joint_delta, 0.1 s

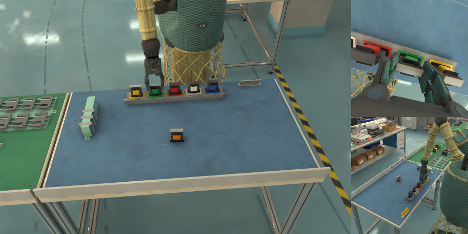R joints 150 10 -8 139 -25 -11 18, 484 -306 93, 1 -1 -100, -10 -100 0, 59. Torso joints 613. Base. Camera 1687 -350 1027, -71 8 -70, 15 99 -4

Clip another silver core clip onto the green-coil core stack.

R507502502500502491499490 B500500500
